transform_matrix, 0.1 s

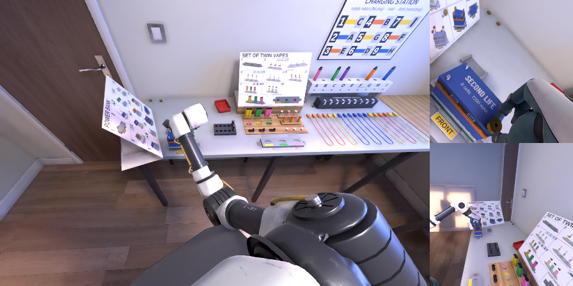R 579 -236 103, 1 -1 -100, 97 -25 2, 5, tips 10 32 124, 18 59 126, 7 45 70, -10 41 63, -21 40 56. Base. Head -32 47. Camera 77 -46 646, 55 -36 -75, -53 -85 2
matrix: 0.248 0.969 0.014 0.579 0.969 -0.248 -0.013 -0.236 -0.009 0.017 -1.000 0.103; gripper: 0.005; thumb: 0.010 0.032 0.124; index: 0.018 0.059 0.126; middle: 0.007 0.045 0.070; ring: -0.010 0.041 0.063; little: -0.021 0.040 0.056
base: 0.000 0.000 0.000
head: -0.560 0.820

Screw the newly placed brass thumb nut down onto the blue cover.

matrix: 0.248 0.969 0.014 0.579 0.969 -0.248 -0.010 -0.234 -0.006 0.017 -1.000 0.104; gripper: 0.000; thumb: 0.018 0.039 0.122; index: 0.017 0.053 0.123; middle: 0.007 0.045 0.069; ring: -0.010 0.041 0.062
base: 0.000 0.000 0.001
head: -0.559 0.821
